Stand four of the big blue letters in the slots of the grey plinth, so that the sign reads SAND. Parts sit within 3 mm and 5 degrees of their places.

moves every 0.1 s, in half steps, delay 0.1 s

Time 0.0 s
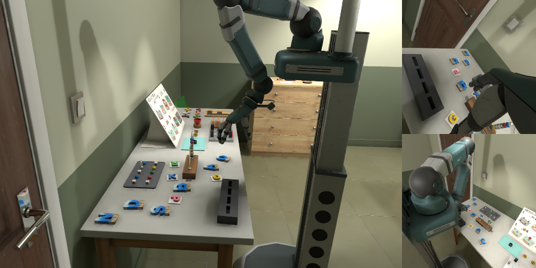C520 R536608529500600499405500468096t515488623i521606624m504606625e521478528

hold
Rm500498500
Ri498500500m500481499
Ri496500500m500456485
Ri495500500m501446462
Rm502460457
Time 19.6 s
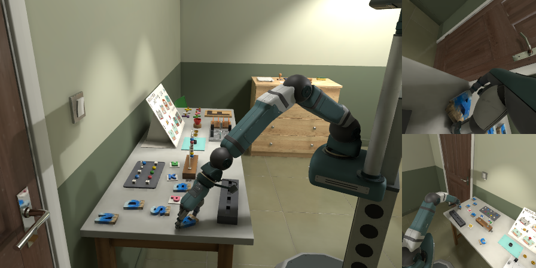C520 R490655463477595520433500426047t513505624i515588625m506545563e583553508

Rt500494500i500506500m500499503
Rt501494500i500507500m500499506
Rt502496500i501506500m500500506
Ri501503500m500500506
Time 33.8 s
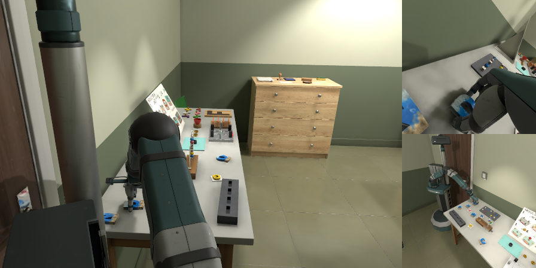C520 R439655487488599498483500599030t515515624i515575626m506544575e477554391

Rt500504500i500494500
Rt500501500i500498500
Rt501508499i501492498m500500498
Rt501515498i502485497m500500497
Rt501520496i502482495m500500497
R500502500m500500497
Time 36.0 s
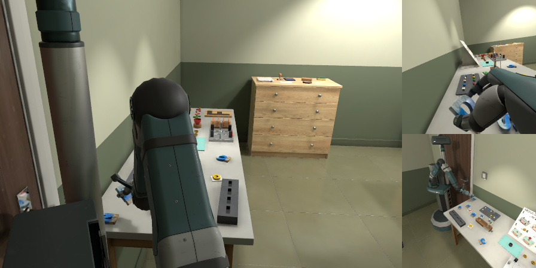C520 R440629467426548546546486588026t515518624i515572625m506545563e482535375

R504490460514508553500
R502490461511504545500
R499490468508502535500
R499492475505500527500
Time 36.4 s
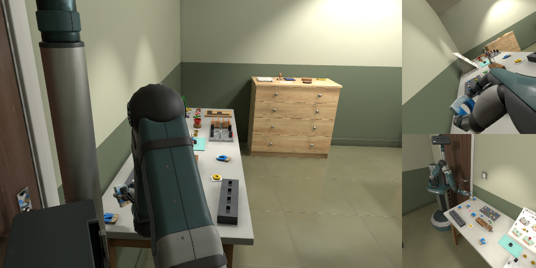C520 R440626460417521552552495585026t515518624i515572625m506545563e480538378

R499496484503500517500
R500498493
hold
hold
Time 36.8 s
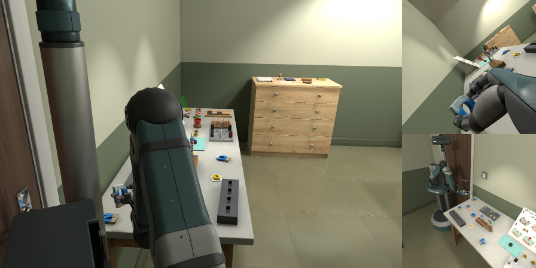C520 R440625457416511553553498585026t515518624i515572625m506545563e479539379

hold
B500500495
B500500482
B500500466
R503500501 B500500461
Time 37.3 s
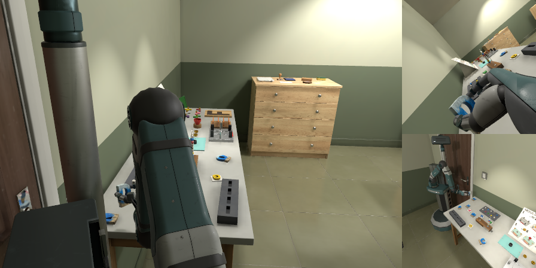C520 R447625459418511557557498582026t515518624i515572625m506545563e482539380

B500500470
hold
R497498500 B504500500
B511500506
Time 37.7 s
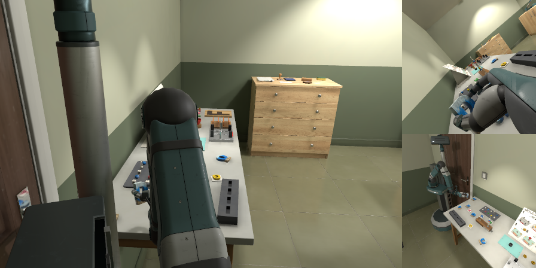C520 R455625461421511561561498579026t515518624i515572625m506545563e486539380

B518500507
B524500509
B530500511
B536500514
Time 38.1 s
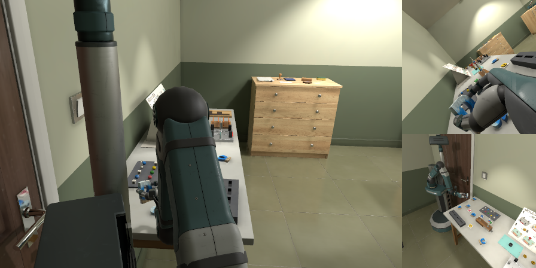C520 R460625464420511559559498581026t515518624i515572625m506545563e494539383

R502500499 B542501516
B548501519
B553501519
B557501520
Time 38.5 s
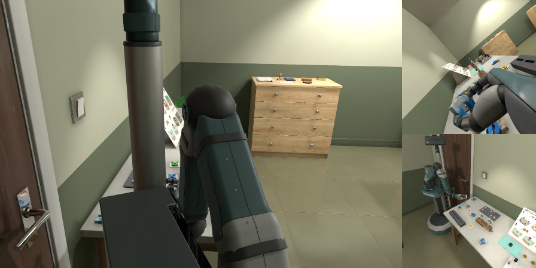C520 R472625469417511554555498584026t515518624i515572625m506545563e509539390

R500500500 B561501523
B565501525
B568502526
B570502527
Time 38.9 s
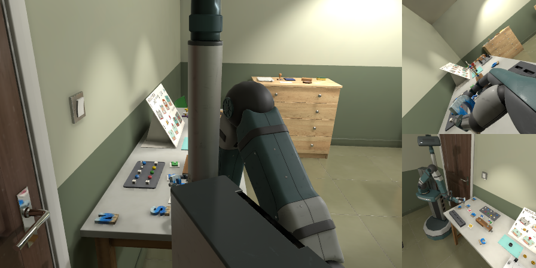C520 R486625476413511548548498588026t515518624i515572625m506545563e529539401

B572502527
B573502527
B574502528
B574502527
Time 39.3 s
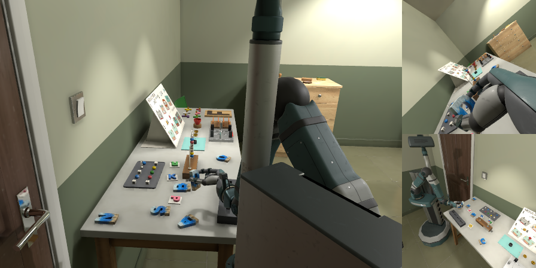C520 R502625487409511541541498591026t515518624i515572625m506545563e552539415

B573502527
B572502527
B571502526
B568502525
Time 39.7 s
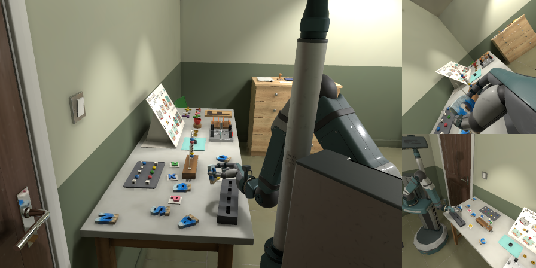C520 R518625498406511533533498594026t515518624i515572625m506545563e572539431

B565502524
B562501523
B558501520
B553501520
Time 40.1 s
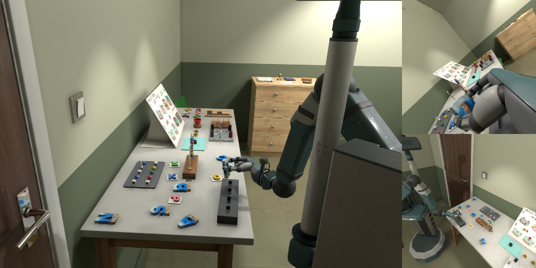C520 R530625510404511527527498596026t515518624i515572625m506545563e590539446

B548501519
B542501516
B537501514
R500500500 B531501511
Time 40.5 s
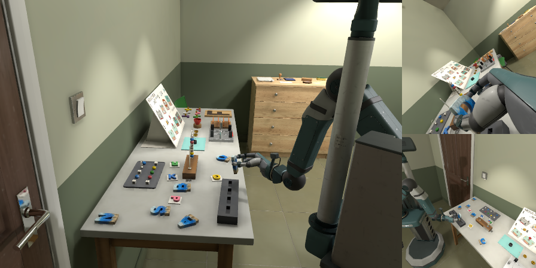C520 R538625518403511521521498598026t515518624i515572625m506545563e600539457

B525501508
B518500505
B511500504
B505500503
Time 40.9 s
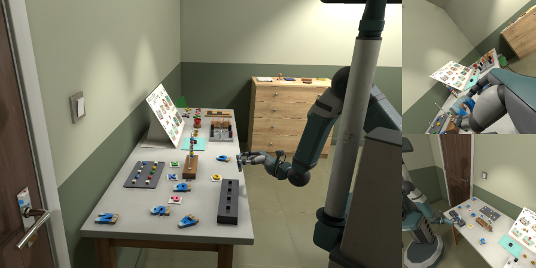C520 R542625522403511520520498598026t515518624i515572625m506545563e606539462

hold
hold
hold
hold
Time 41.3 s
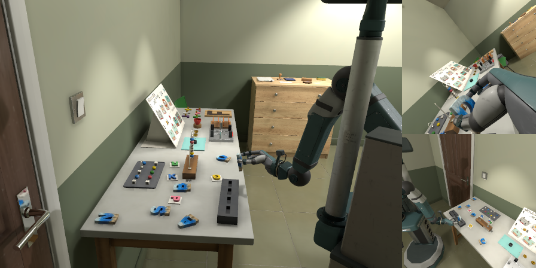C520 R542625522403511520520498598026t515518624i515572625m506545563e606539463

hold
R490510492505498505500 B500500500
R481520485508496511500
R474532483513494514500
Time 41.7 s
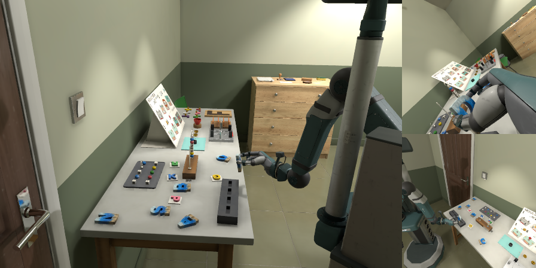C520 R540627520402507518518496598026t515518624i515572625m506545563e602543465

R471536479516494517500
R476536480516494519500
R480534484514494518500
R487530488511496512500
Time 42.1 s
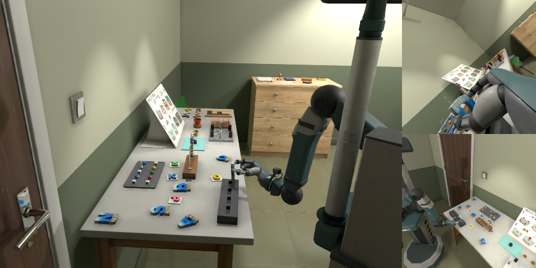C520 R535634516401493514515487598026t515518624i515572625m506545563e593558470

R493524493508498509500
R497514496
hold
hold
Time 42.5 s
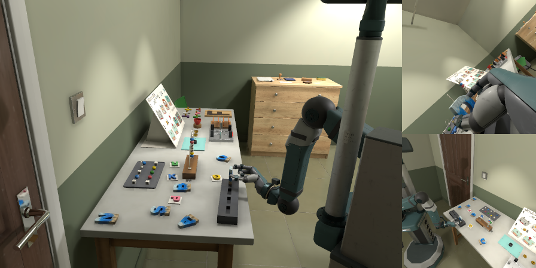C520 R534637515401489513514484598026t515518624i515572625m506545563e590563472

hold
R500504502
R500508502500500502500
R500510502
R502512502
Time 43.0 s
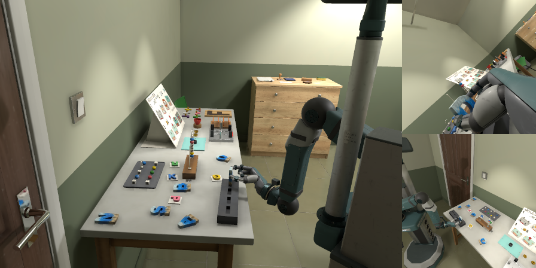C520 R534638516402488513514484598026t515518624i515572625m506545563e590565472

R502516500
R502520500
R500514500
hold
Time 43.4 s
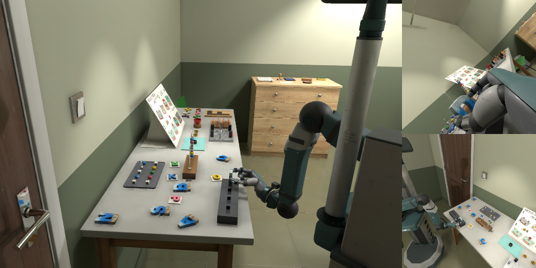C520 R534642516402488513515484598026t515518624i515572625m506545563e589569473

hold
Rt501514498i502485497
Rt500505499i501495499
Rt500499500i500501500
Rt500497500i500503500
Rt500495500i500505500
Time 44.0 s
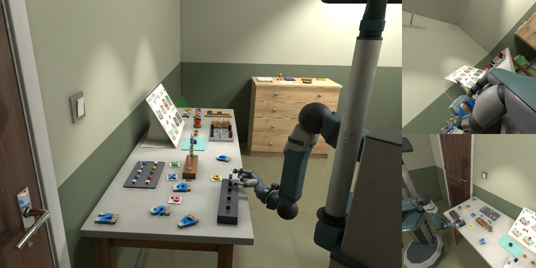C520 R534642516402488513515484598029t515515624i515575626m506545563e589569473

Rt500494500i500508500m500499505
Rt500497500i500506500m500498507
Rt500499500i500503500m500499507
R504500499t500501500m500500506
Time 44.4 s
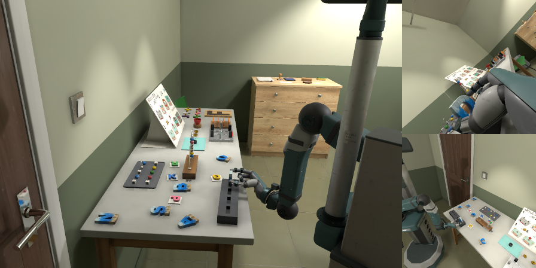C520 R534642516402488513515484598036t515511624i515582626m506543569e589569473

R516498497500502500500
R532494496500504498500
R548484495501508494500m500500501
R556474497501510485500
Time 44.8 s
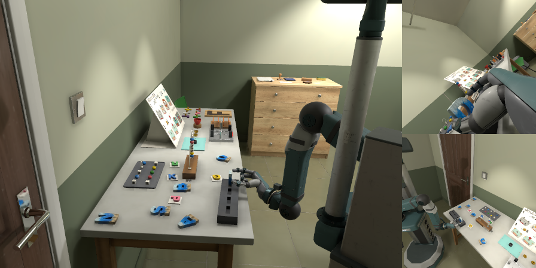C520 R540641515402490516517484597036t515512624i515582626m506543573e591566474

R558474505502514469500
R558482513503516455500
R555488518502514449500
R551490520501510445500
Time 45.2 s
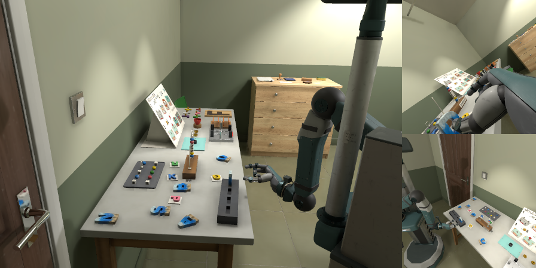C520 R551638517404514525521477595036t515512624i515582626m506543574e602550472

R547490519501508443500
R547490519499504443500
R544492518497500444500
R544492518495498442500
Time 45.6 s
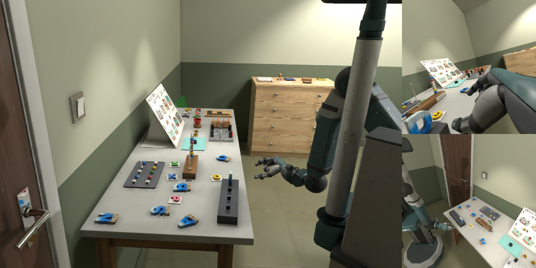C520 R562638521419551529514470594036t515512624i515582626m506543574e614534463

R544492518493494442500
R544494516491490443500
R546494515491488445500
R548494517489484445500
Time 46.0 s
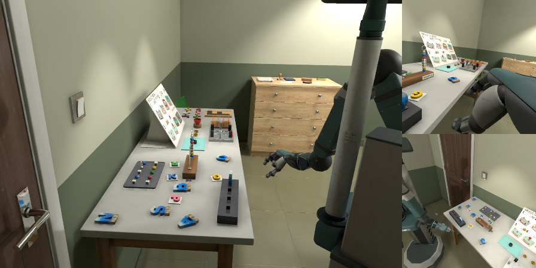C520 R572638525446581522497472596036t515512624i515582626m506543574e625525452

R552496516485482446500
R554498514484480450500
R553498512483482456500
R551498512485484464500
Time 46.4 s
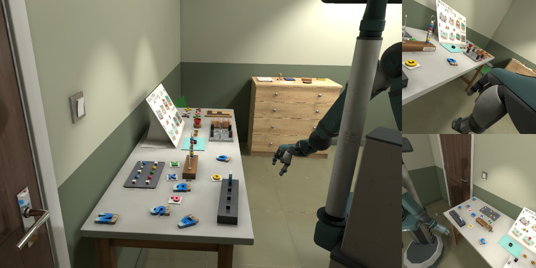C520 R583637527478597508476487596036t515512624i515582626m506543574e631521448

R543500510489488474500
R534500507493492483500
R519500502496496491500
hold
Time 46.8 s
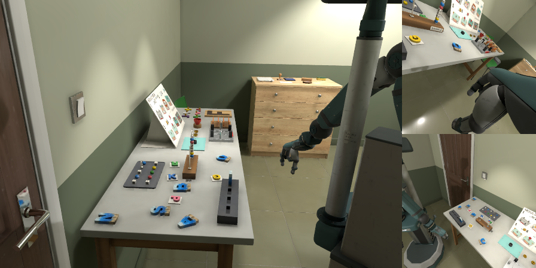C520 R592637528494600499467499594036t515512624i515582626m506543574e632521448

R502500502
hold
hold
hold
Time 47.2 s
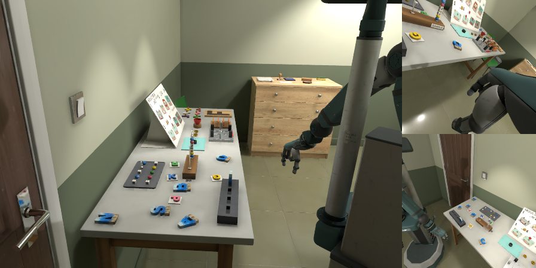C520 R592637528495600498466500594036t515512624i515582626m506543574e632521448

B497500502
B489500507
B478500515
R497498496 B466499524
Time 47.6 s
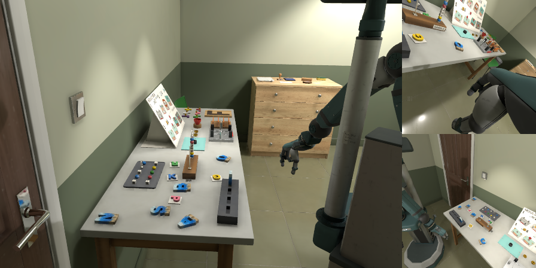C520 R587638525495600498465500594036t515512624i515582626m506543574e628521445

R497498496 B456499532
B447498536
B441498540
B436497543
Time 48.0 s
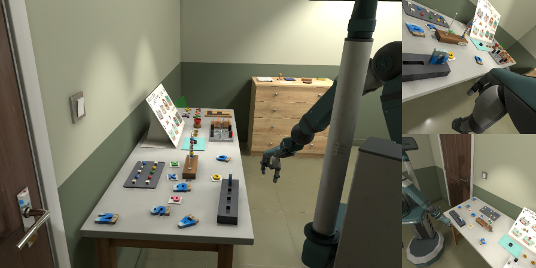C520 R556637499495600498454500589036t515512624i515582626m506543574e610521428

R500500500500500500500 B434497544
B433497544
B435497542
B440498540
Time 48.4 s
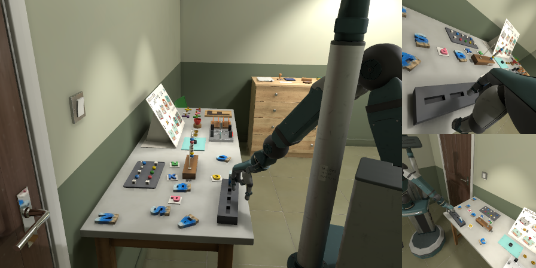C520 R529637471496600497444500583036t515512624i515582626m506543574e588521403

B446498536
B454498531
B463499525
B475499515
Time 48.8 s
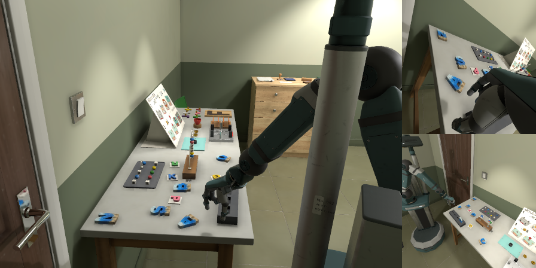C520 R508637443496600497435500576036t515512624i515582626m506543574e575521384

R504500503 B486499508
hold
hold
hold
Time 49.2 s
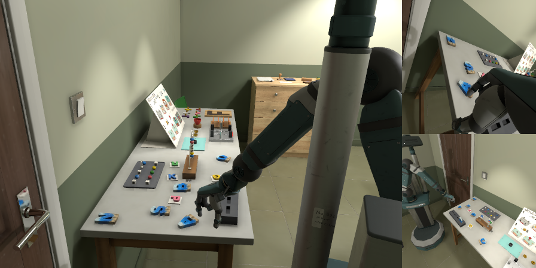C520 R507637441496600497435500576036t515512624i515582626m506543574e573521380

hold
hold
hold
hold
R485502516t500505500i500495500 B500500500
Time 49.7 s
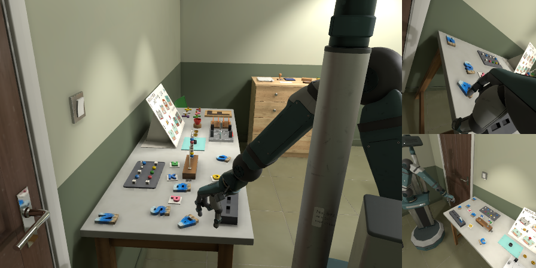C520 R507637441496600497435500576036t515512624i515582626m506543574e573521380

R466504535
R445510558500498498500i500495500
R435516570t500501500i500499500
R437530568502498500500t500505499i500494499
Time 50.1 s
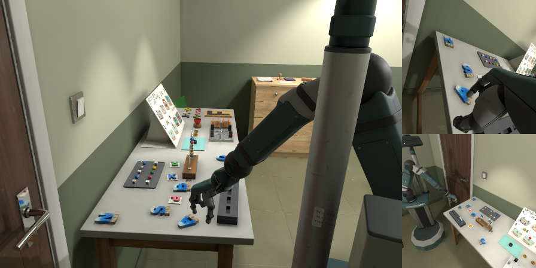C520 R499639450497600497434501575029t515516625i515576626m506543574e565527388

R445542558502498500500t500502500i500499500
R466546535t500506499i500493499
R485540516t500500501i500501500
R497522504t500499500
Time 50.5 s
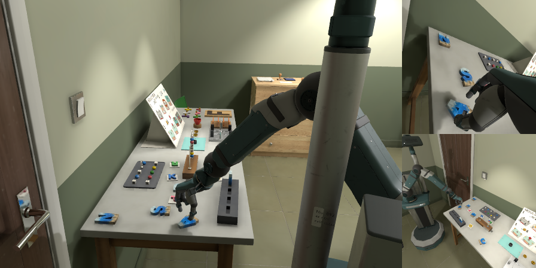C520 R489648460498600497434501575022t515521624i515572625m506543574e557535397

hold
hold
hold
R500516500
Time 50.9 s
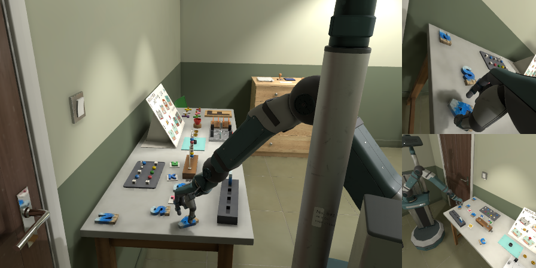C520 R489649460497600497434500575025t515519624i515574625m506543574e557536397

R500530500
R500532502
R500522500
R500510500
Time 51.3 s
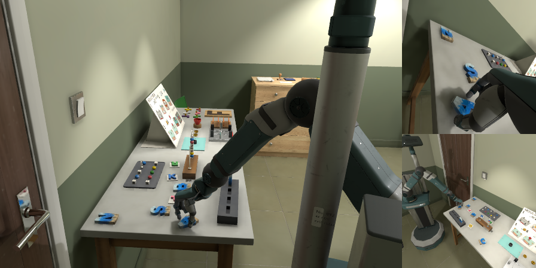C520 R489655460497600497434500575025t515519624i515574625m506543574e555539399

hold
hold
Rt500505500i500496500
hold
Ri500496500
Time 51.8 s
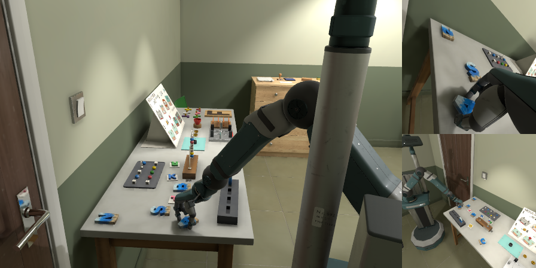C520 R489655460497600497434500575021t515522624i515573625m506543574e554539400

Rt500504500i500496500
Ri500496500
Rt500504500i500495500
Rt500504500i500495500
Rt500501500i500495500
Rt501505499i501493499
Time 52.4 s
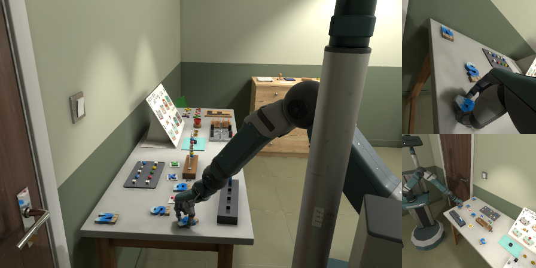C520 R488655460497600498434500575015t515525624i515569626m506543574e554539399

Rt501512497i502487496m500500497
Rt501518495i502482494
Ri502483495m500500497
R500494500t501518495i502483495m500500497
R500480500m500500497
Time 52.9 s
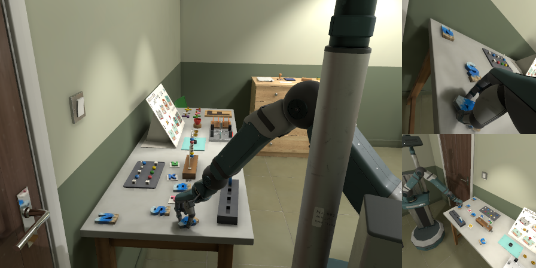C520 R489655460497600497434500575013t515527624i515567625m506543570e555539399

R500460498t501515496i502486496m500500497
R499442492500502502500t501510498i502491498m500500497
R497436483496512510500t501508499i501493499m500500497
R494436475490524523500t501508498m500500497
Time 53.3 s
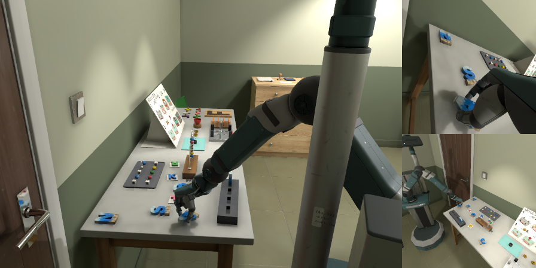C520 R488646459495600497435499576013t515527624i516567625m506543566e559533395

R492446466486534532500
R489458458484536536500i501492498m500501498
R490472452483534538500
R490480450481534539500
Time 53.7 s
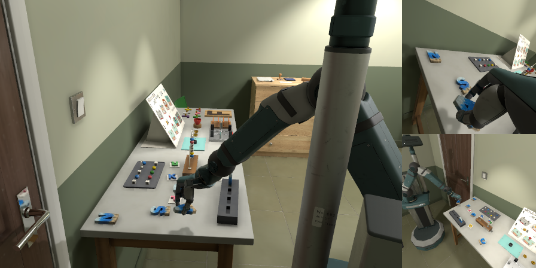C520 R486635451471595491456495590014t515527624i515568626m506544563e564527387

R489486447479532541500
R491488448477532541500
R491488448475530540500
R491488448475526540500
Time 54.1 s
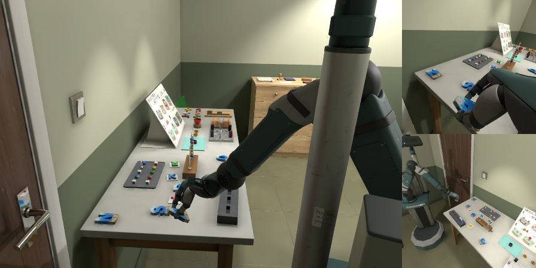C520 R483632440442580488480500598014t515527624i515567625m506544563e566524382

R491488446473524540500
R492488442471522542500
R492488442471518540500
R493488446474514534500
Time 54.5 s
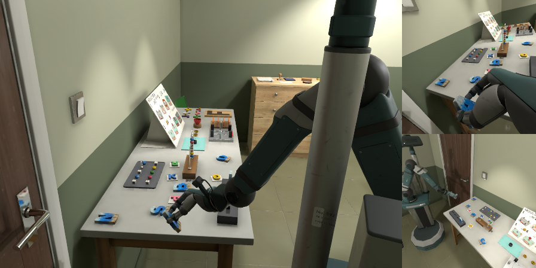C520 R480628429418556487495516599014t515527624i515567625m506544563e566523378

R492490454479508525500
R492492462485504518500
R496494475490502510500
hold
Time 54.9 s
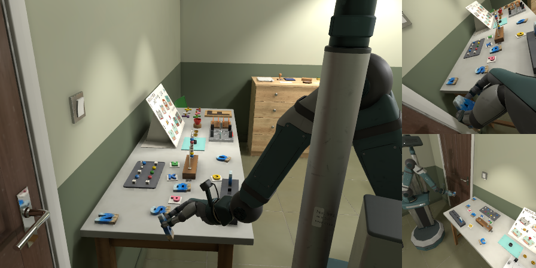C520 R478625420409540485497529596014t515527624i515567625m506544563e565523376

R499500496500500502500
hold
hold
B500500496
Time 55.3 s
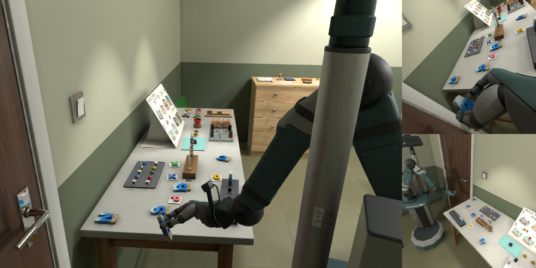C520 R478625419409538485497530595014t515527624i515567625m506544563e565523376

B500500483
B500500465
R502500502 B500500449
R502498502 B500500438
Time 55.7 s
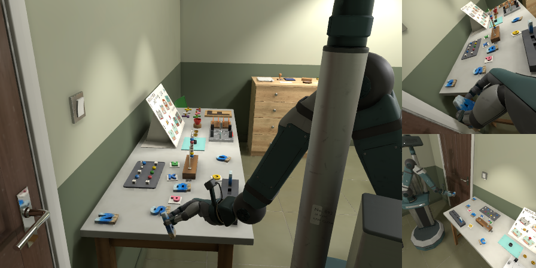C520 R484625427408538491503530595014t515527624i515567625m506544563e568523378

R502498502 B500500434
B500500436
B500500445
B500500458
